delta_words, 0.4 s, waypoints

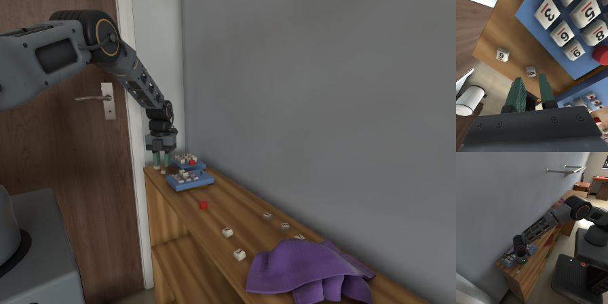R -233 274 792, -1 100 0, 100 1 -5, 26. Base. Camera 318, 1 28 96, 100 -2 0

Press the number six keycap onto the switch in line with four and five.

R down 31
